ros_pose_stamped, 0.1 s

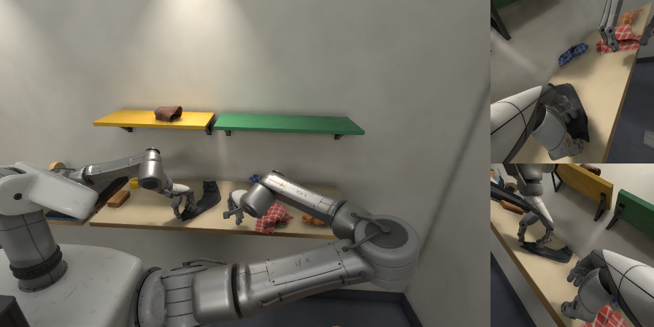R 502 -293 68, 29 11 -95, 89 35 31, 38, tips 14 24 134, 25 78 136, 6 78 135, -11 79 131. L 564 -89 26, 1 -1 -100, -83 56 -2, 39, tips 14 -23 134, 25 -78 135, 7 -78 135, -12 -79 132. Base. Camera -238 -360 622, 91 4 -42, 5 -100 2
right_pose: {position: {x: 0.5021, y: -0.2933, z: 0.0682}, orientation: {x: 0.556, y: 0.816, z: 0.126, w: 0.090}}
right_gripper: {position: 0.0379}
right_thumb: {thumb_x: 0.0141, thumb_y: 0.0236, thumb_z: 0.1342}
right_index: {index_x: 0.0250, index_y: 0.0776, index_z: 0.1357}
right_middle: {middle_x: 0.0061, middle_y: 0.0777, middle_z: 0.1350}
right_ring: {ring_x: -0.0113, ring_y: 0.0785, ring_z: 0.1313}
left_pose: {position: {x: 0.5643, y: -0.0889, z: 0.0255}, orientation: {x: -0.470, y: 0.883, z: -0.007, w: 0.003}}
left_gripper: {position: 0.0393}
left_thumb: {thumb_x: 0.0140, thumb_y: -0.0228, thumb_z: 0.1337}
left_index: {index_x: 0.0249, index_y: -0.0784, index_z: 0.1353}
left_middle: {middle_x: 0.0065, middle_y: -0.0782, middle_z: 0.1348}
left_ring: {ring_x: -0.0116, ring_y: -0.0794, ring_z: 0.1316}
base: {forward: 0.0000, left: 0.0000, turn_left: 0.000}

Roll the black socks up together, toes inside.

right_pose: {position: {x: 0.5022, y: -0.2934, z: 0.0681}, orientation: {x: 0.556, y: 0.816, z: 0.127, w: 0.090}}
right_gripper: {position: 0.0378}
right_thumb: {thumb_x: 0.0145, thumb_y: 0.0243, thumb_z: 0.1345}
right_index: {index_x: 0.0252, index_y: 0.0779, index_z: 0.1354}
right_middle: {middle_x: 0.0061, middle_y: 0.0781, middle_z: 0.1350}
left_pose: {position: {x: 0.5643, y: -0.0895, z: 0.0199}, orientation: {x: -0.470, y: 0.883, z: 0.009, w: -0.005}}
left_gripper: {position: 0.0399}
left_thumb: {thumb_x: 0.0142, thumb_y: -0.0231, thumb_z: 0.1338}
left_index: {index_x: 0.0250, index_y: -0.0785, index_z: 0.1353}
left_middle: {middle_x: 0.0066, middle_y: -0.0787, middle_z: 0.1355}
base: {forward: -0.0002, left: 0.0000, turn_left: 0.000}
